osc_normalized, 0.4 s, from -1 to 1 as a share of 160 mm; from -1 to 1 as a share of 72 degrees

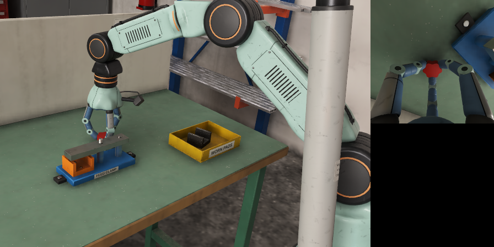R 553 206 25, -1 0 -100, -28 96 0, 28, tips 0 -21 146, 19 11 146, -20 12 146. Base. Camera -306 719 536, 66 -63 -42, -65 -75 11

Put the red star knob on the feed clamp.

[-0.086, 0.061, 0.133, 0.000, 0.000, 0.178, 0.82, 0.000, 0.013, -0.009, -0.020, -0.012, -0.019, 0.012, -0.007, -0.013, 0.000, 0.000, 0.000]
